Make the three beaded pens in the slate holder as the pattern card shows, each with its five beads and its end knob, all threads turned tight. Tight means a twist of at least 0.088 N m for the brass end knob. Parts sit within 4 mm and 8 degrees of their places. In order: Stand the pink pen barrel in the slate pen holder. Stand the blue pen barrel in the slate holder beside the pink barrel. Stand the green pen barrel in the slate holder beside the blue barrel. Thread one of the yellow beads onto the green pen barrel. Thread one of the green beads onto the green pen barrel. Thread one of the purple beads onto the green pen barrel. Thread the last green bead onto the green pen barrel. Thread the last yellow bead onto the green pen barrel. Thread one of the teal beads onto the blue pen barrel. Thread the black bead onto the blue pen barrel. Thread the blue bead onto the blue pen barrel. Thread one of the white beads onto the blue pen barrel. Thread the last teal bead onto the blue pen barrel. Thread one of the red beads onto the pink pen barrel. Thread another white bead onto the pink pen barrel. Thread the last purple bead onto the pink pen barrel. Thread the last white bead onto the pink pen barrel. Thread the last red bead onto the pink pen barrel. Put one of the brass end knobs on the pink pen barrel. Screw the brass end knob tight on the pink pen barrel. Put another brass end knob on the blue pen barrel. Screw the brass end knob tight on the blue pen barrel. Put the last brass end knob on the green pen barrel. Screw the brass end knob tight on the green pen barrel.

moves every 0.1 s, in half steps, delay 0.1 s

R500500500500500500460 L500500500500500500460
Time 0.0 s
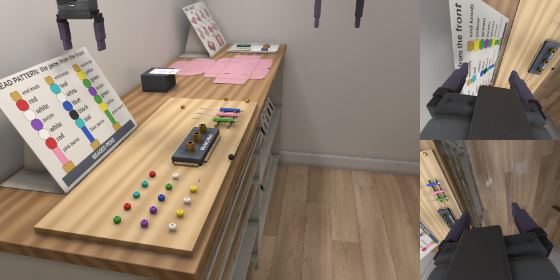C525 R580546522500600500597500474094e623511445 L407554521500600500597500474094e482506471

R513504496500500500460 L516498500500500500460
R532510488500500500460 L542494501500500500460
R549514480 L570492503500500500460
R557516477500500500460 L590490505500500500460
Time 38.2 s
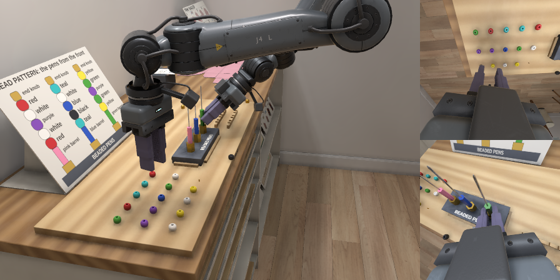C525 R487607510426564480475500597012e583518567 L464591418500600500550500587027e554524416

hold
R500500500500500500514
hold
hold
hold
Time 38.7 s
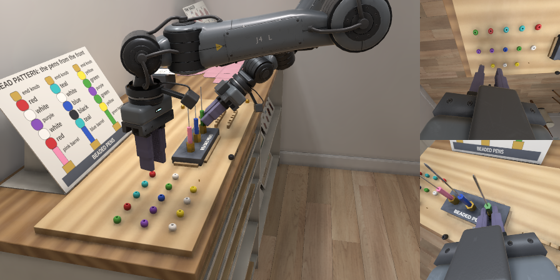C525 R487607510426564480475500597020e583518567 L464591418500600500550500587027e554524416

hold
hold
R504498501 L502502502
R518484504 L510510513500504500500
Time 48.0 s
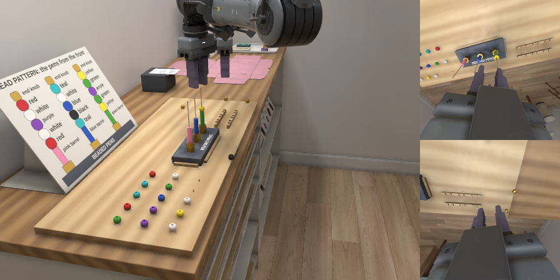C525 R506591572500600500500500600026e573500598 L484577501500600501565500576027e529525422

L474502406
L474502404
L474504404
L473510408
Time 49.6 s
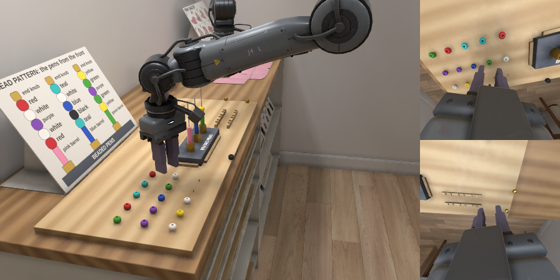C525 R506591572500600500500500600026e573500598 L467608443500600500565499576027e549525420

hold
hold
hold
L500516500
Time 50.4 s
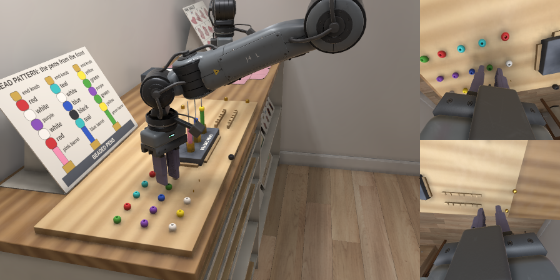C525 R506591572500600500500500600026e573500598 L467617443500600500564500577027e546525423

L502524500
L500512500
hold
hold
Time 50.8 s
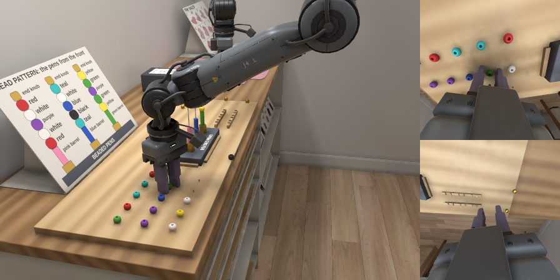C525 R506591572500600500500500600026e573500598 L467620443500600500564500577027e545525423

L500500500500500500485
hold
hold
hold
hold
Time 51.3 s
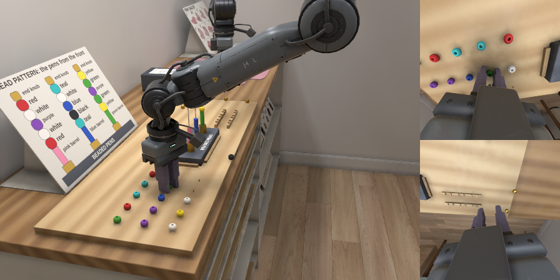C525 R506591572500600500500500600026e573500598 L467621443500600500564500577015e545525423

hold
L500500500500500500496
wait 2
L500476502
L501450506
L507430521
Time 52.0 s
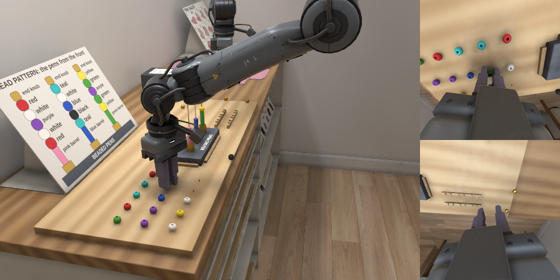C525 R506591572500600500500500600026e573500598 L467615444500600500564500577015e547525422

L512418534
L511412544
L512412548
L514414550
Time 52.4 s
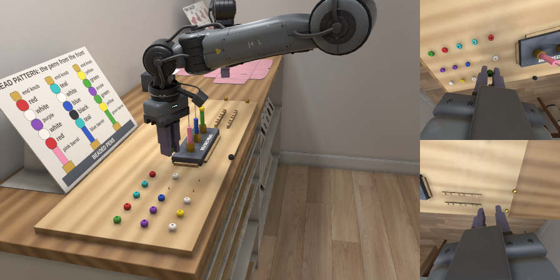C525 R506591572500600500500500600026e573500598 L470596453500600500564500577015e549525414

L515416552
L518426561
L519440573
L523458586
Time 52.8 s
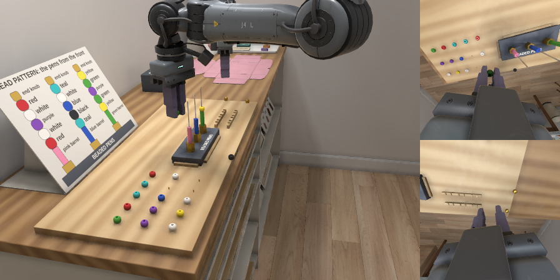C525 R506591572500600500500500600026e573500598 L474579467500600500564500577015e540526408

L525476592
L526488596
L526494598
L526498598
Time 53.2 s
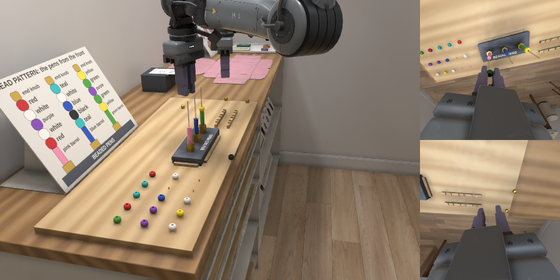C525 R506591572500600500500500600026e573500597 L480576488500600500564500577015e531526416

L526498596
L524496584
L519496569
L514498546
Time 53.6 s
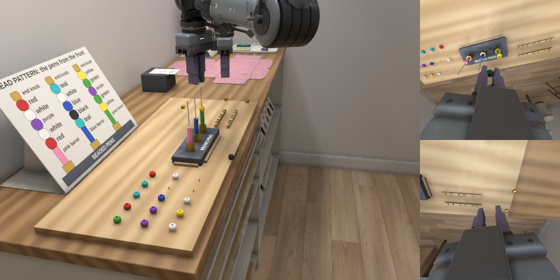C525 R506591572500600500500500600026e573500597 L485575507500600500564500577015e526524429

L509500527
L502500512
hold
hold
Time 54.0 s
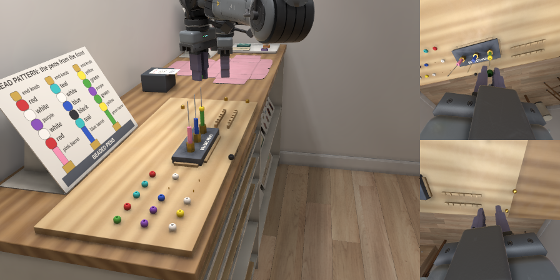C525 R506591572500600500500500600026e573500597 L486575511500600500564500577015e526524432

hold
L500518498
L500536498
L502540500
L502540500500502502500
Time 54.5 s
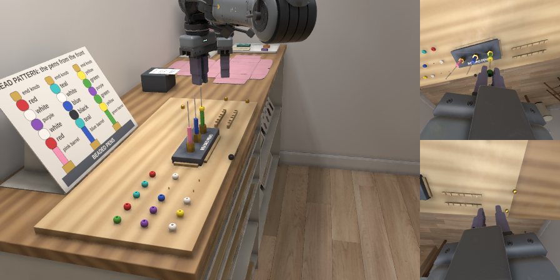C525 R506591572500600500500500600026e573500598 L486580510501600500564500577015e529524433

L500552500
L500560500500500500500
L500550500
L500532500
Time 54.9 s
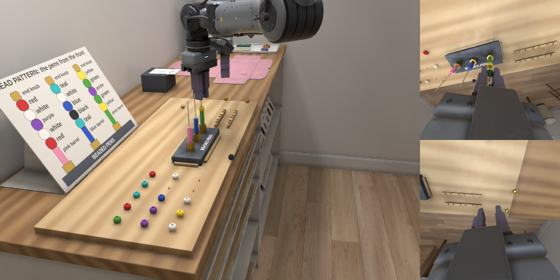C525 R506591572500600500500500600026e573500598 L486592510500600500564500576015e532524435

L500514500
hold
hold
hold
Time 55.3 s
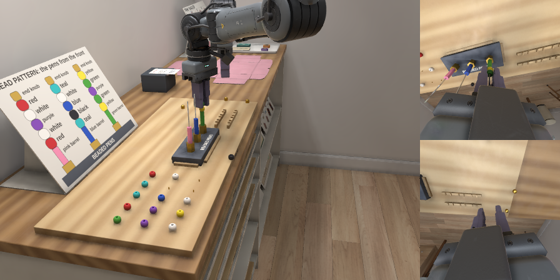C525 R506591572500600500500500600026e573500598 L486595510500600500564500576015e532524436

L500500500500500500512
hold
hold
hold
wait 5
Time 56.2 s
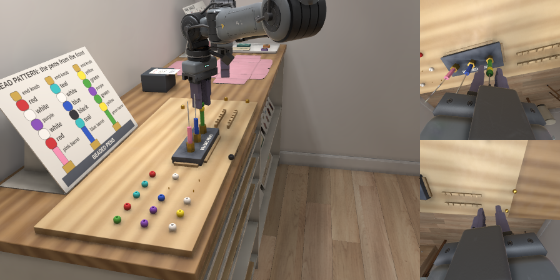C525 R506591572500600500500500600026e573500598 L486595510500600500564500576027e532524436

hold
L500496500
L500474500
L498448498
L497426492
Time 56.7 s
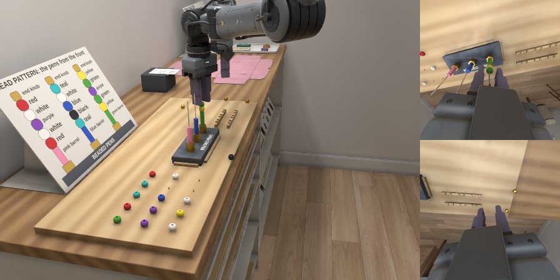C525 R506591572500600500500500600026e573500598 L486589510500600500564500576027e531524434

L495420477
L487446446
L476478416
L474496404e510506437
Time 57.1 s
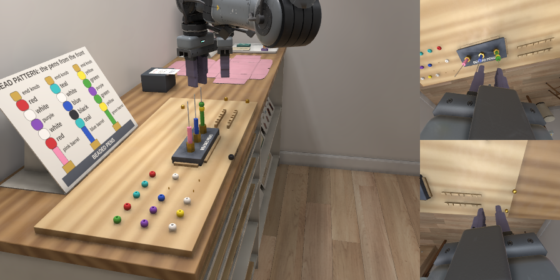C525 R506591572500600500500500600026e573500598 L483577499500600500564500577027e529525423

L474500402
L474500404
L474502402
L474506402
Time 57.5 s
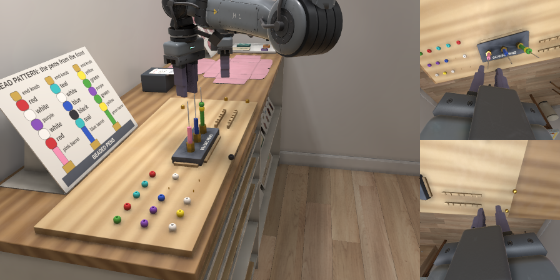C525 R506591572500600500500500600026e573500598 L477576477500600500564500577027e535526410

L474512404
L473522408
L475532412
L476546416
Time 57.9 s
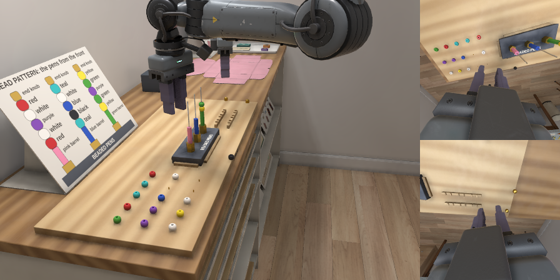C525 R506591572500600500500500600026e573500598 L471581456500600500564499576027e545525407

L478556419
L478558423
L478560423
L478560423
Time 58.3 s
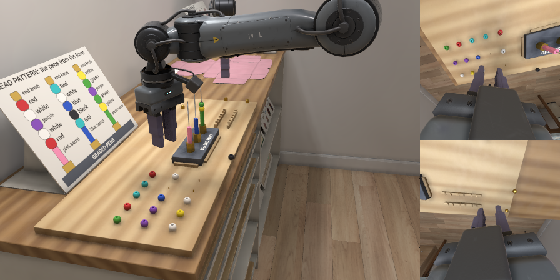C525 R506591572500600500500500600026e573500598 L466594438500600500564499576027e551525415

L479558425
L482552435
L485544448
L490530464
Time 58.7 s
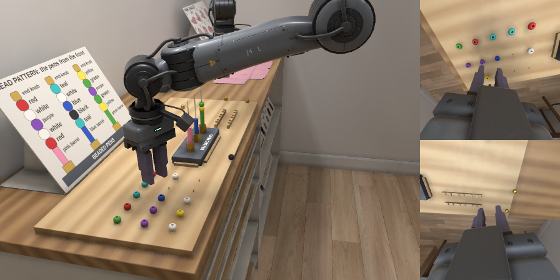C525 R506591572500600500500500600026e573500598 L462606424500600500564499576027e548525421

L495516479
L497506490
L497502496
hold
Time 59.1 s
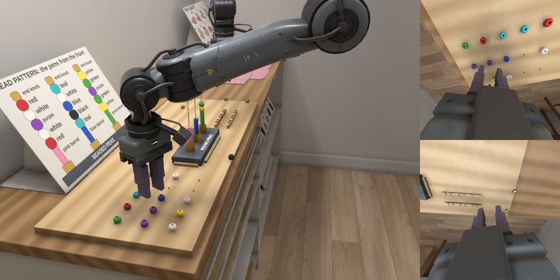C525 R506591572500600500500500600026e573500598 L461608421500600500564500576027e547526421

L500500500
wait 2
L500516500
L500534500
L502546502
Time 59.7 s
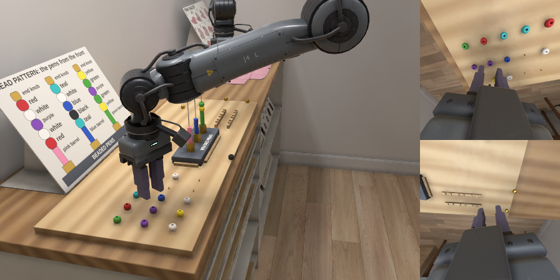C525 R506591572500600500500500600026e573500598 L461611420500600500564500577027e546526422

L500546502e480500514
L500536500
L500524500
L500512500
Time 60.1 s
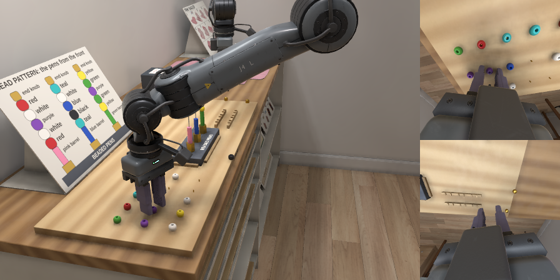C525 R506591572500600500500500600026e573500598 L461620421500600500564500576027e542526424

hold
hold
L500500498500500500485
hold
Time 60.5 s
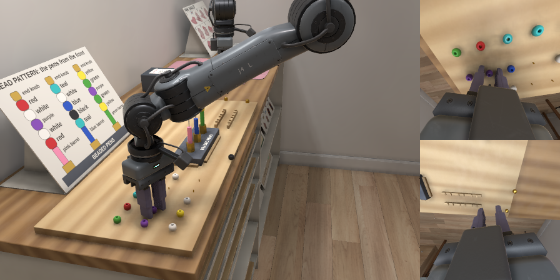C525 R506591572500600500500500600026e573500598 L461620421500600500564500576027e542526424

L500500500
hold
hold
hold
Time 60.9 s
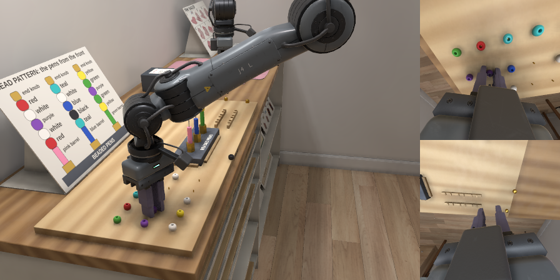C525 R506591572500600500500500600026e573500598 L461620421500600500564500576015e542526424

hold
hold
L501474504500500500496
L503448510
L510436536
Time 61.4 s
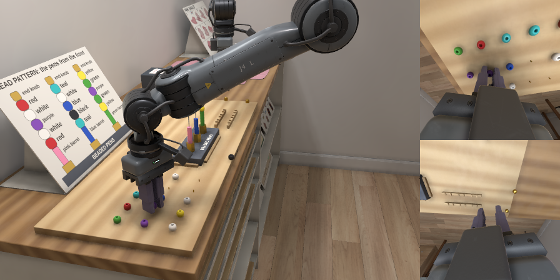C525 R506591572500600500500500600026e573500598 L461615422500600500564500576015e545525423

L516430561
L519428575
L520430577
L520430577
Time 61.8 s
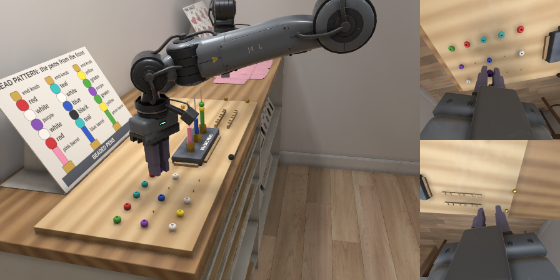C525 R506591572500600500500500600026e573500598 L465599437500600500564501576015e551525417

L520430577
L522432579
L522434581
L523442586
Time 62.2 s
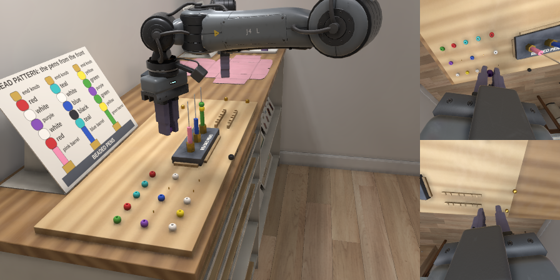C525 R506591572500600500500500600026e573500597 L470584454499600500564501577015e545525407

L525454592
L526470596
L527482600
L527490602
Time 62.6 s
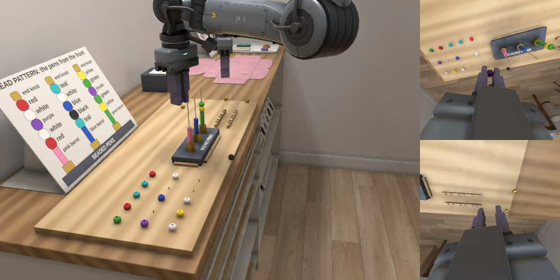C525 R506591572500600500500500600026e573500597 L477576475500600500564500577015e534526409

L527494602
L527496604
L527496600
L525496590
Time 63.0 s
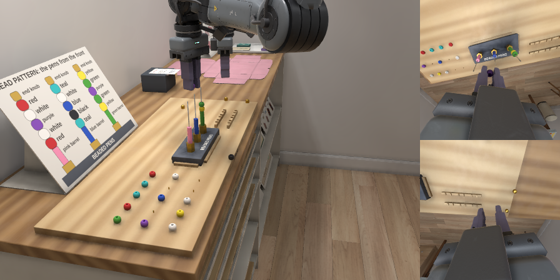C525 R506591572500600500500500600026e573500597 L483575498500600500564500577015e527525422

L521498575
L513498552
L508498529
L503500510
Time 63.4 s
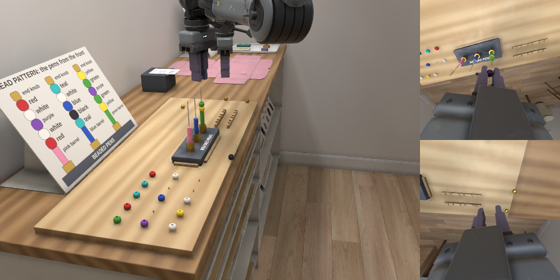C525 R506591572500600500500500600026e573500597 L486575510500600500564500576015e525524431

L501500504
hold
hold
hold
L500516498
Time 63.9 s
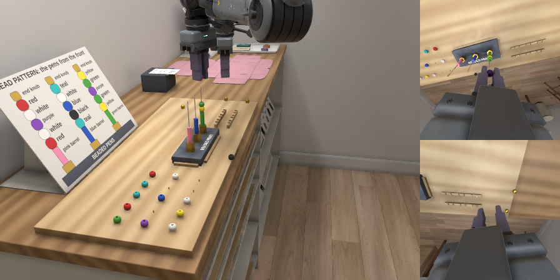C525 R506591572500600500500500600026e573500598 L486575511500600500564500576015e526524432

L500532498
L500534500
L500530500
L500540500
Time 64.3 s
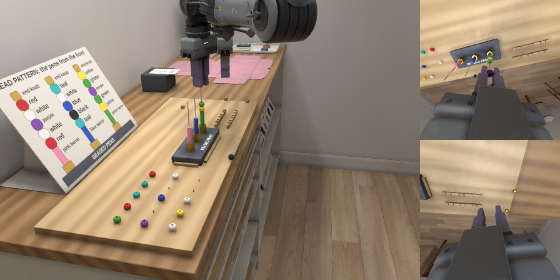C525 R506591572500600500500500600026e573500598 L486581511500600500564500577015e529524433

L500552500
L500542500
L500526498
L500512500
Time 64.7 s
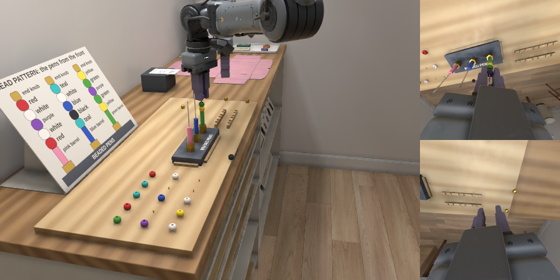C525 R506591572500600500500500600026e573500598 L486590510500600500564500577015e532524435

hold
hold
hold
L500500500500500500512
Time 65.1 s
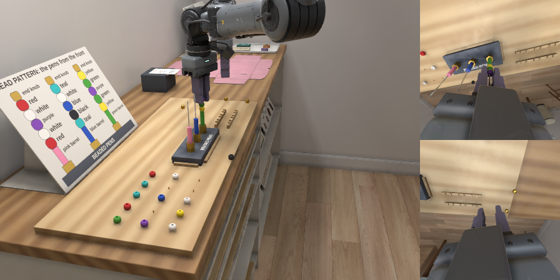C525 R506591572500600500500500600026e573500598 L487591510500600500564500576015e532524435

hold
hold
hold
hold
hold
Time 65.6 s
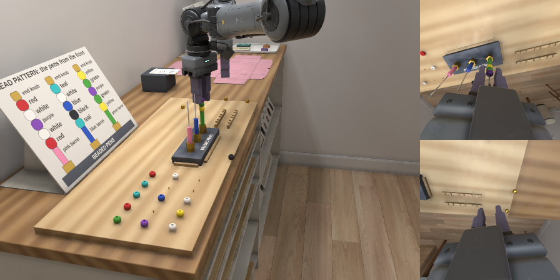C525 R506591572500600500500500600026e573500598 L487591511500600500564500576027e532524435

L500496500
L500472500
L497446496
L487434476
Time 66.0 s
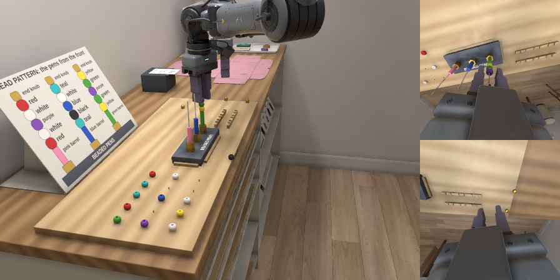C525 R506591572500600500500500600026e573500598 L487587511500600500565500576027e530524433

L480440451
L469464425e487504446
L461488408
L458500402
